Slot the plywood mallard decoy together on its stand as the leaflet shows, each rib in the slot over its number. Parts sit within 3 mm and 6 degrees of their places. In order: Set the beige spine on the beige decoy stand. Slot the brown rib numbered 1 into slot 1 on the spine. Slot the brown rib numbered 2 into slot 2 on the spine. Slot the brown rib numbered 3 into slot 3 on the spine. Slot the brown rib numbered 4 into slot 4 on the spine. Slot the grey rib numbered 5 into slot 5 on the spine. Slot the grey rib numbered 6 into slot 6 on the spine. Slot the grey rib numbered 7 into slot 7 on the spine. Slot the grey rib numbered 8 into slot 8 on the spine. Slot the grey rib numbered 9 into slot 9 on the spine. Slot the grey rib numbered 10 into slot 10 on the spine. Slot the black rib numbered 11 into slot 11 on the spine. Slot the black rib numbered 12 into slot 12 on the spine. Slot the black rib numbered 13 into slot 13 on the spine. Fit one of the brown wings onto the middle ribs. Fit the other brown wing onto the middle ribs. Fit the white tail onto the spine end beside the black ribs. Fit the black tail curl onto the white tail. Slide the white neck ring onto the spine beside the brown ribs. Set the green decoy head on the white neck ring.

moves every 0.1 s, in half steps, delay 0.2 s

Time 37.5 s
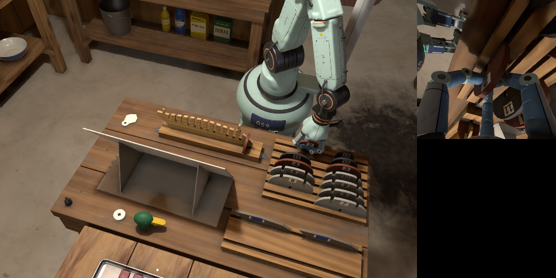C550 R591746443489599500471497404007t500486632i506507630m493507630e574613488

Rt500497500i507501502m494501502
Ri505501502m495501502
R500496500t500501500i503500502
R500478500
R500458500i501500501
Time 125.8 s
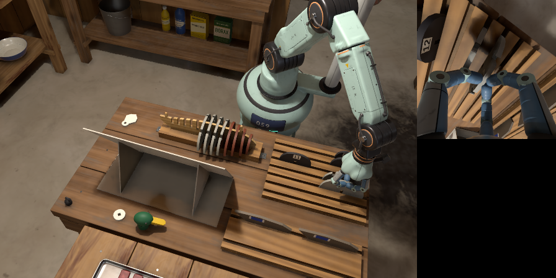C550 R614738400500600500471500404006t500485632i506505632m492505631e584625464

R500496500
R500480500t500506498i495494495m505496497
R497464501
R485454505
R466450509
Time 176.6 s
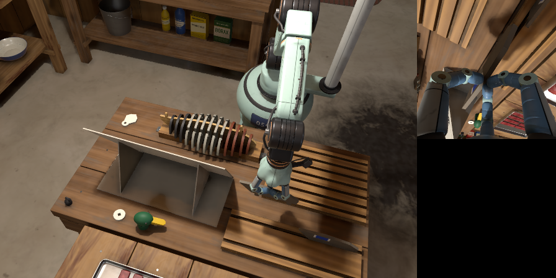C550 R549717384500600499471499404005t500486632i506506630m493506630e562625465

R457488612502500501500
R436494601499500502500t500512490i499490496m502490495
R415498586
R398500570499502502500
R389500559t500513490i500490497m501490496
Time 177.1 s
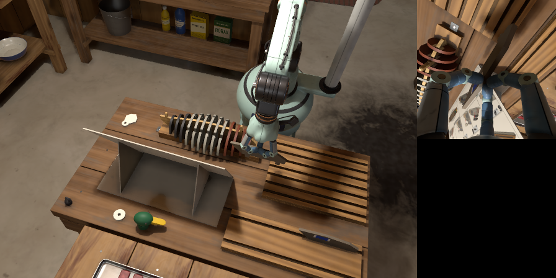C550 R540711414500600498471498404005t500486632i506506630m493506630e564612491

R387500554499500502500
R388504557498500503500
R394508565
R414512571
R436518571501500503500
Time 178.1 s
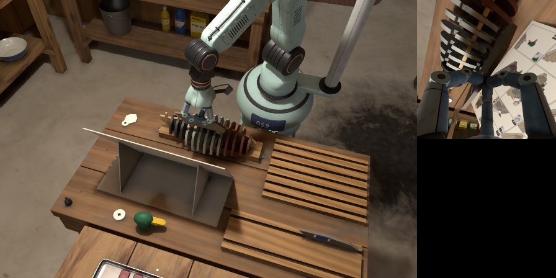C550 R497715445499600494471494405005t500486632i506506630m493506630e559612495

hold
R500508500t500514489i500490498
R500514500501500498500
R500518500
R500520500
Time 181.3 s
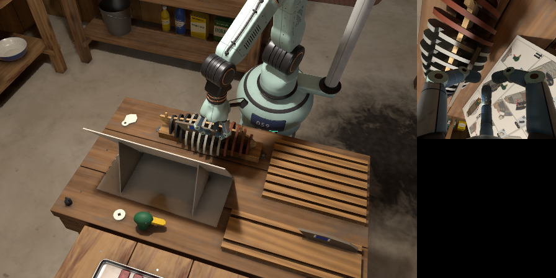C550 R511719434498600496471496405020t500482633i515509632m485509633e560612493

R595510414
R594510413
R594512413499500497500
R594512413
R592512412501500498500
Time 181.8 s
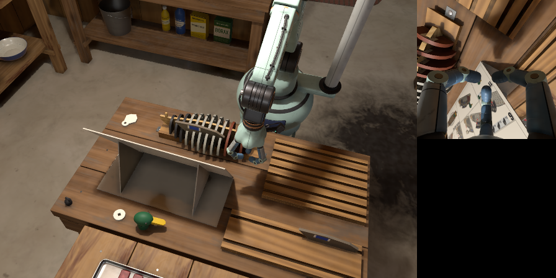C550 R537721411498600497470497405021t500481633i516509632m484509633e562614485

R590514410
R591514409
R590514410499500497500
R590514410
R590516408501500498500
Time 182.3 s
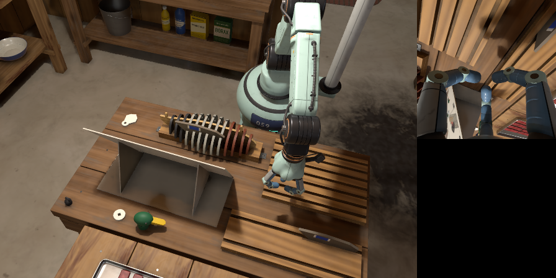C550 R562724387499600499470499405021t500481633i516509632m484509633e565623468

R588518407
R583520411
R577522421
R561524437
R537526460
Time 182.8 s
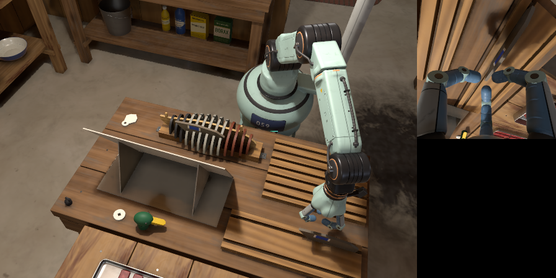C550 R585728363499600501470500405021t500481633i516509632m484509633e575639448

R516520479
R505508492
hold
hold
hold
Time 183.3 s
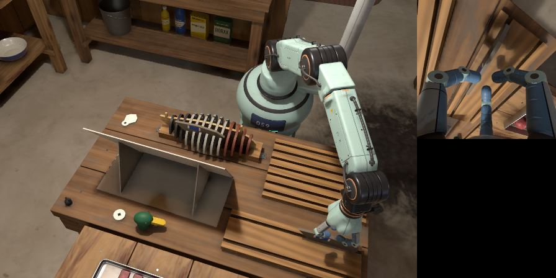C550 R593733355499600500470500405021t500481633i516509632m484509633e580651439

R499522502501498498500
R498542503
R497546501
R500536500t500506500i496498500m505498500
R500520500
Ri496498500m505497500
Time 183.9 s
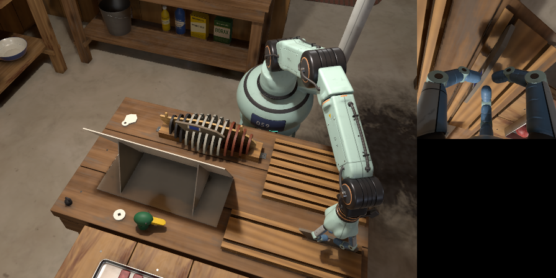C550 R593740356500600500471500404021t500481633i516509632m484509633e579653438

Rt500500499m500499500
Rt500503497i496497497m505496496
Rt500508494i491494493m510494492
Rt500511493i488492490m513492489
Ri491493492m510492491
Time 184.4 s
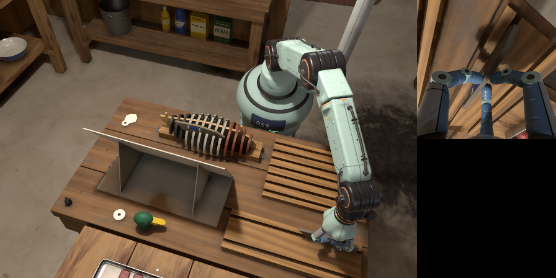C550 R593742356500600500471500404012t500486633i511507632m489507633e579654437

Rt500511493i492492493m508492493
Rm507491493
hold
hold
Rt500512493i493491493
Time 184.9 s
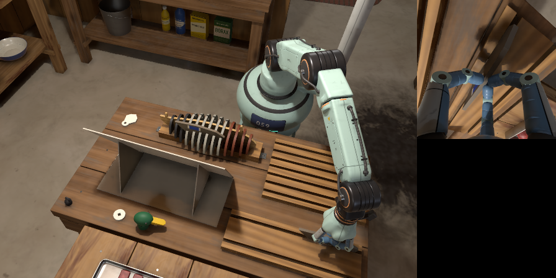C550 R593742356500600500471500404006t500487632i508507630m493507630e579654437

hold
R500498500
R500480500t500511493i493490493m507490493
R498460503
R484448514
R466444528
R442444551t500512492i494490493m506489493
R424446568
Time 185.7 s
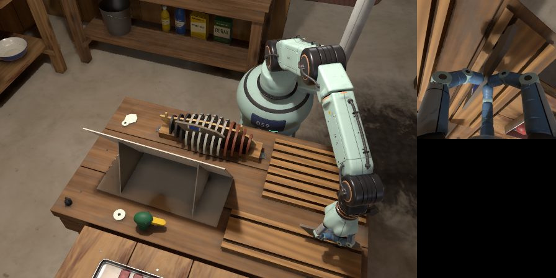C550 R591735357500600500471500404006t500487633i508506631m493506631e579650440

R415452578500500500500
R412458582
R410462585499500502500
R411466588
R411468591t500512491i495490493m505489493
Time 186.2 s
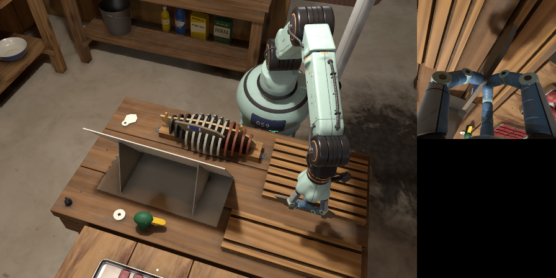C550 R571721375501600499471499404006t500487633i508506631m493506631e569630457

R411472591
R415474593501500503500
R415476596499500502500
R417480597m504489494
R418482599i496489494
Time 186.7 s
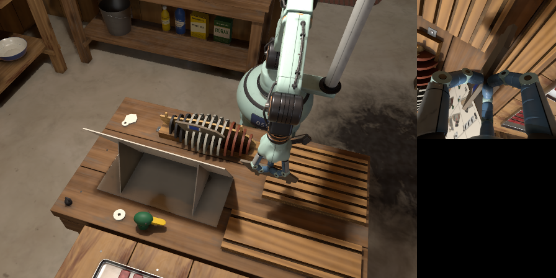C550 R547713399500600497471497404006t500487633i508506631m493506631e563617479

R419484600501500503500
R422486604
R425490606
R427494607501500503500i497489494m503489494
R430500607
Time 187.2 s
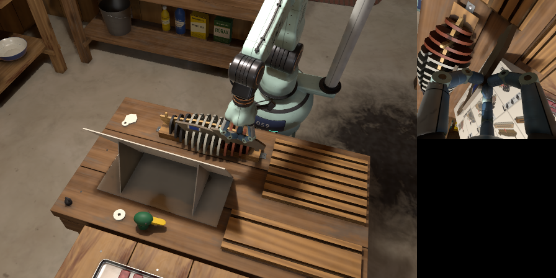C550 R525708426500600495471495404006t500486633i508506631m493506631e565610497

R433506609
R441518604
R449528595
R466534564
R483534534
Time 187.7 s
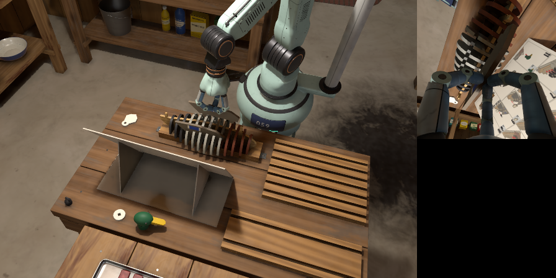C550 R507710455499600494471494404006t500486633i508506631m493506631e571609504

R494522513
hold
hold
Rt500513490m502489495
hold
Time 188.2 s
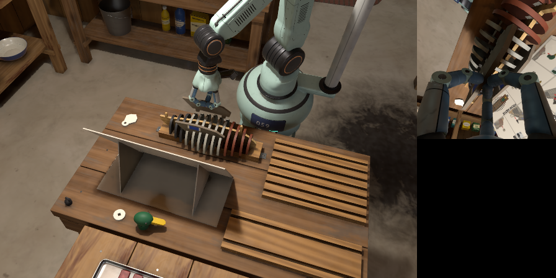C550 R502716464499600495471495404006t500486633i508506631m493506631e569609503

R497506501501500498500
R497514501500502496500
R498518499500502496500
R498520499
R500522500501500498500
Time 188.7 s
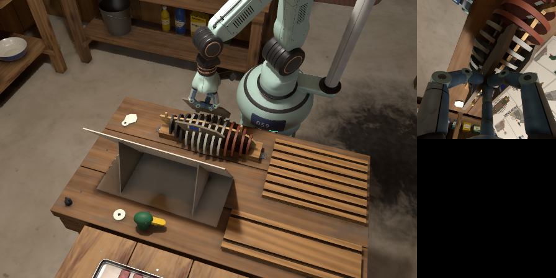C550 R502718464501600496470496405006t500486633i508506631m493506631e567609502

R500522500
R500522500
R500522500
R500520500
R500518500
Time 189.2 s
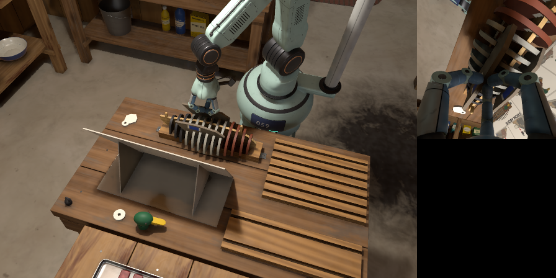C550 R502724464502600496470497405006t500486633i508506631m493506631e563610500

R502510501
hold
R500500500
hold
Rt500511492i496495496m503495496
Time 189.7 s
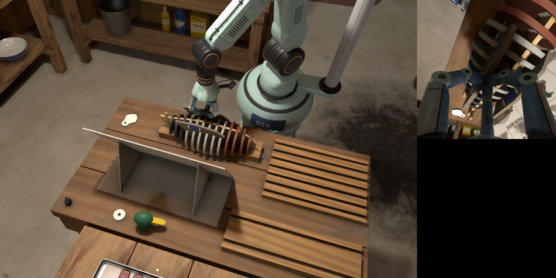C550 R502727464502600496470497405006t500486633i508506631m493506631e561611498

Rt500504498i499497499m501497499
Rt500499500i501500500m499500500
Rt500496500i503501500m497501500
R500502500t500495500i505502500m496502500
Ri504502500
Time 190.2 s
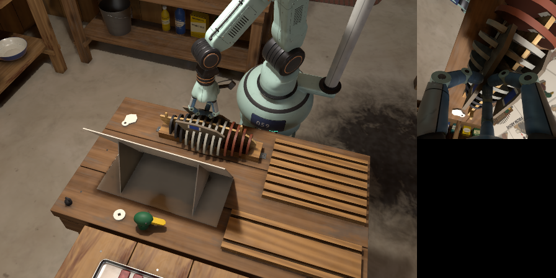C550 R502727464502600496470497405008t500485633i508506631m493506632e561611498

Rt500499500i503502500m496502500
Rt500501500i503501501m496501501
R500496500m496501501
R497480501i502500501
R492466502t500495500i506503501m494503501
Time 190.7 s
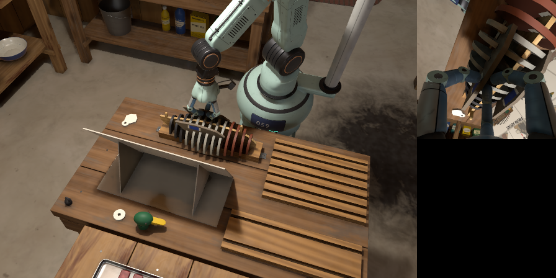C550 R502727464502600496470497405017t500482633i513509631m487509632e561611498

R469462508500502500500t500485501i514508502m486508502
R437468517500506500500
R406484525502510501500i509505501
R386498530503514499500
R380512532503518499500
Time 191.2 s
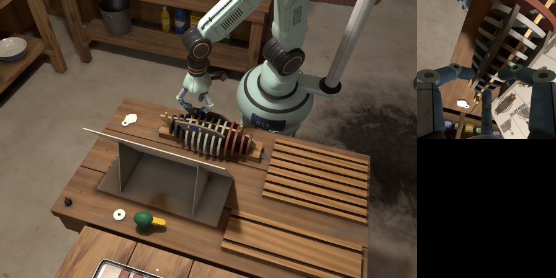C550 R492719467502600496468497405046t500469634i526515634m474516634e561611499

R377524533503520502500
R381534531503520502500
R384544530503520502500
R388552531502520504500
R391558530502520504500
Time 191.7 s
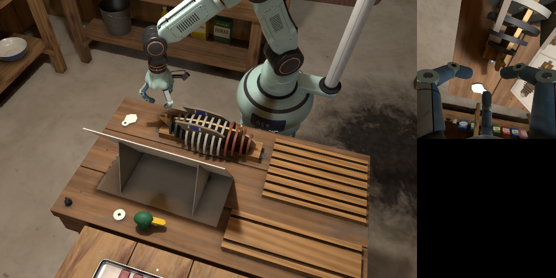C550 R460724475502600498452500412050t500467634i528516634m472517634e536619494

R398562525502516504500
R408564522502512504500
R438558515
R466546509
R486524503
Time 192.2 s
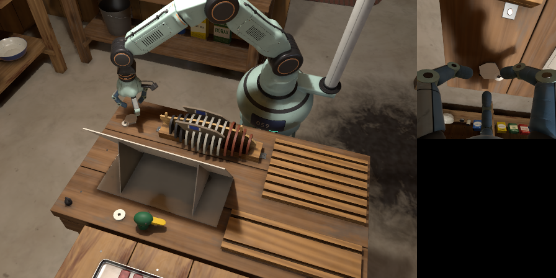C550 R433740482501600500440501420050t500467634i528516634m472517634e510636494

R496508500
hold
hold
R502512494500502500500
R504526490
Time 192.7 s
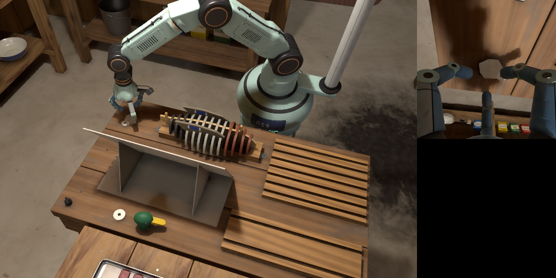C550 R430745483500600500440500420050t500467634i528516634m472517634e505641494

R503536492
R499538497
R500532500
R500526500
R500516500
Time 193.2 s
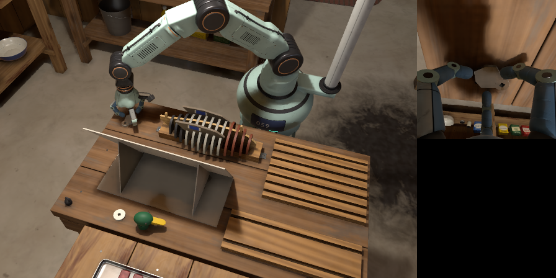C550 R430753481500600500439501421050t500467634i528516634m472517634e503644492

Rt500505499i496498499m504497499
R500506500i496498499
Rm504498499
Rt500500499m502499499
Rt500504498i492495497m508495497
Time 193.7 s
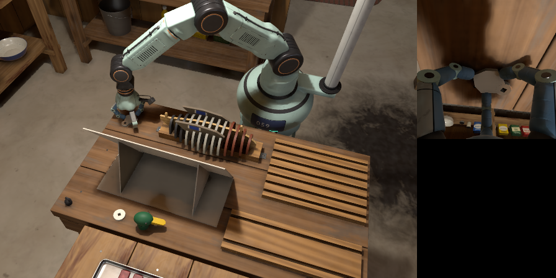C550 R430755481500600500439500421046t500469633i527515633m473516633e502645492

Rt500509496i487493494m513493494
R502504501i487493493m513493493
hold
R502500501i488493494m512493494
R500488500
R501472498500496500500
R507454497500478500500
R516446494500460500500
R521450490500448500500
